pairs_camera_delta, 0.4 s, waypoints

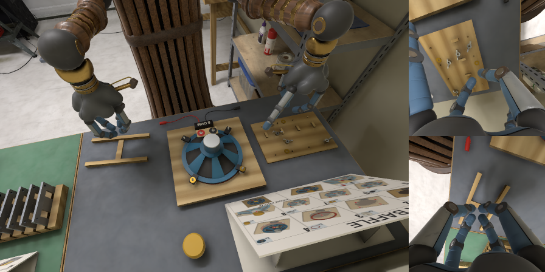R -291 -26 656, 4 56 83, -30 80 -52, 17, tips 0 -18 179, 18 0 179, 0 18 178, -18 0 179. L 302 -105 686, 4 56 83, -67 -60 44, 12, tips 0 16 179, 146 0 158, 0 -16 179, -146 0 157. Base. Camera 621, -4 -56 -83

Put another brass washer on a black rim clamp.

R: position x=+0 y=+0 z=+0 thumb thumb_x=+0 thumb_y=+0 thumb_z=+0 index index_x=+0 index_y=+0 index_z=+0 middle middle_x=+0 middle_y=+0 middle_z=+0 ring ring_x=+0 ring_y=+0 ring_z=+0 | L: position x=-1 y=+41 z=+62 grip=+1 thumb thumb_x=+0 thumb_y=+0 thumb_z=+0 index index_x=+0 index_y=+0 index_z=+0 middle middle_x=+0 middle_y=+0 middle_z=+0 ring ring_x=+0 ring_y=+0 ring_z=+0 | base forward=+0 left=+0 turn_left=+0.0
